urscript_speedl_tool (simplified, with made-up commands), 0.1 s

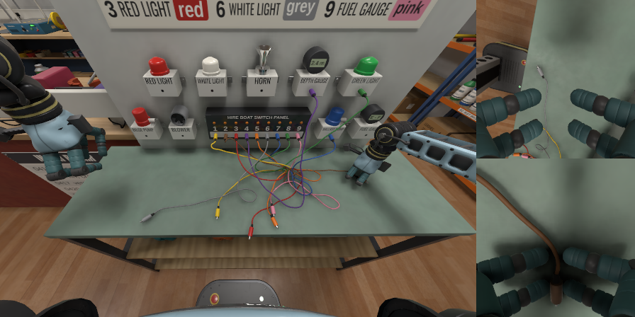R 448 512 357, 0 100 0, 72 0 70, 12, tips 19 -14 108, 19 14 108, -19 15 108, -19 -14 108. L -327 283 231, 0 100 0, -27 0 96, 25, tips 19 21 109, 19 -21 109, -19 -21 109, -19 21 109. Base. Head 0 48. Camera 503, 0 74 67, 100 0 0

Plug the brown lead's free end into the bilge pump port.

right: speedl(in_tool([0.001, 0.002, 0.003, 0.00, 0.00, 0.00]), a=5)
right: rq_move(242)
right: set_thumb([0.000, 0.017, 0.002])
right: set_index([0.000, -0.018, 0.006])
right: set_middle([0.000, 0.000, 0.000])
right: set_ring([0.000, -0.010, 0.002])
left: speedl(in_tool([0.000, 0.000, 0.000, 0.00, 0.00, 0.00]), a=5)
left: rq_move(196)
left: set_thumb([0.000, 0.000, 0.000])
left: set_index([0.000, 0.000, 0.000])
left: set_middle([0.000, 0.000, 0.000])
left: set_ring([0.000, 0.000, 0.000])
set_base([0.000, 0.000, 0.00])
set_head([0.00, 0.00])
